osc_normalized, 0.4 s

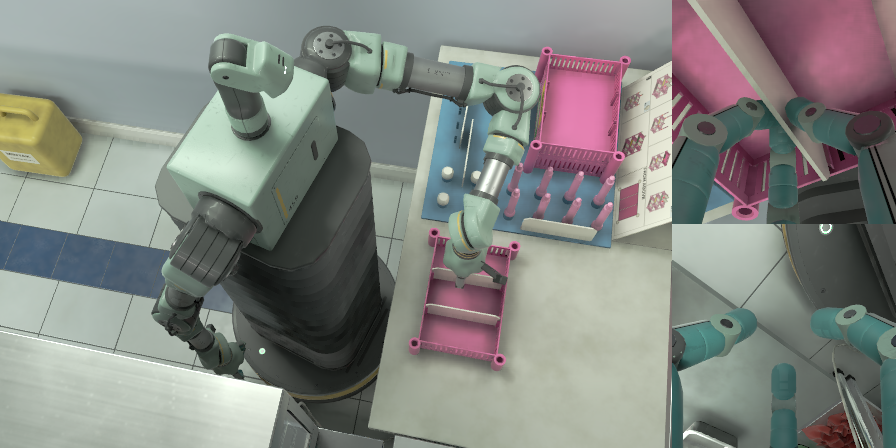R -71 -290 479, -3 7 -100, 89 46 0, 40, tips 0 -28 147, 24 14 147, -24 14 147. L 416 81 927, 1 -1 -100, 27 -96 2, 0, tips 0 10 147, 6 -5 146, -6 -4 147. Base. Camera 525 -447 2428, -25 31 -92, 88 47 -8

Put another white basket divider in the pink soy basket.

[0.000, 0.000, 0.000, 0.000, 0.000, 0.000, 0.44, 0.000, 0.000, 0.000, 0.000, 0.000, 0.000, 0.000, 0.000, 0.000, 0.000, -0.005, -0.008, 0.000, 0.000, 0.000, 1.00, 0.000, 0.000, 0.000, 0.000, 0.000, 0.000, 0.000, 0.000, 0.000, 0.000, 0.000, 0.000]
